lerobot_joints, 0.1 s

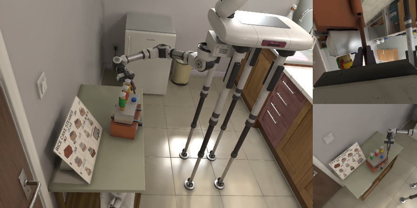R joints 54 78 -94 82 145 -94 83, 685 52 188, -54 75 -39, -81 -58 0, 12. Torso joints 672. Base. Camera 715 1347 1113, -12 -77 -62, -99 6 12
{"j1.pos": 53.6, "j2.pos": 77.8, "j3.pos": -93.5, "j4.pos": 82.3, "j5.pos": 144.8, "j6.pos": -93.7, "j7.pos": 83.1, "grip.pos": 11, "t1.pos": 672.5, "forward.pos": 0.0, "left.pos": 0.0, "turn_left.pos": 0.0}

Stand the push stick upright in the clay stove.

{"j1.pos": 53.7, "j2.pos": 77.2, "j3.pos": -93.8, "j4.pos": 82.0, "j5.pos": 144.1, "j6.pos": -93.6, "j7.pos": 82.3, "grip.pos": 8, "t1.pos": 672.4, "forward.pos": 0.0, "left.pos": 0.1, "turn_left.pos": 0.0}
